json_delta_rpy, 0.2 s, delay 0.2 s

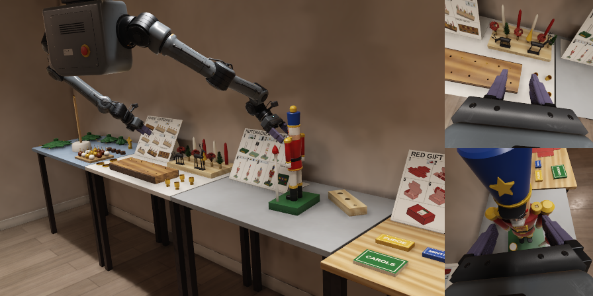R 461 -641 1099, -10 -76 -64, -99 13 0, 93. L 514 203 1079, 71 -20 -68, -27 -96 0, 47. Base. Camera -1334 -1356 1532, 84 49 -23, 49 -87 -7

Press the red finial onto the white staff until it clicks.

{"right": {"position": {"x": 2.1, "y": 9.4, "z": 4.8}, "rotation": {"roll": 0.0, "pitch": 0.0, "yaw": -2.2}}}
